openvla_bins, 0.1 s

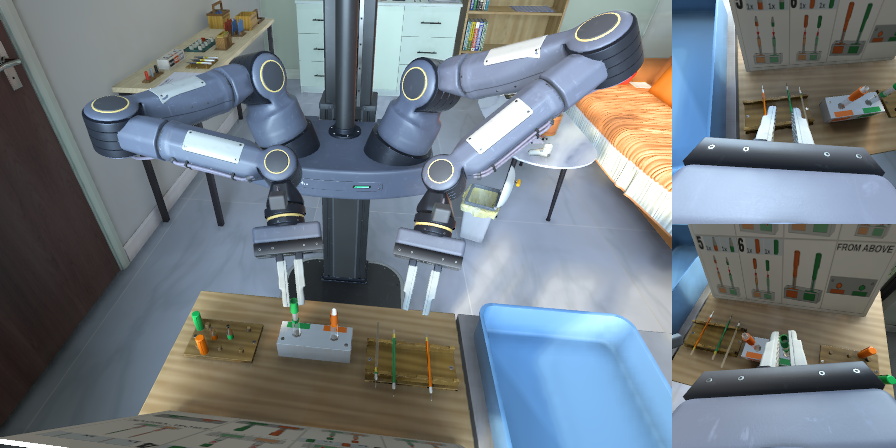R -69 122 641, 12 97 -20, -99 10 -12, 12. L 134 135 654, -24 96 -13, -95 -20 25, 22. Base. Camera 1401, 0 -78 -62

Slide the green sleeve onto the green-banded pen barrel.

128 129 129 128 128 128 19 128 128 128 128 128 128 51 128 128 128
